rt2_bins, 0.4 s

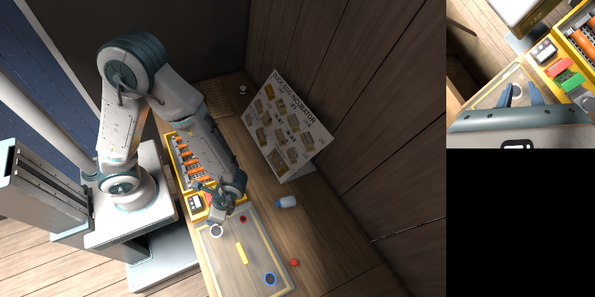R 280 -192 145, -31 1 -95, 56 81 -17, 32. Base. Camera 234 -402 881, 21 51 -83, 92 -38 0

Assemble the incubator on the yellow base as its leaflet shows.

0 146 80 133 114 95 41 180 128 128 128
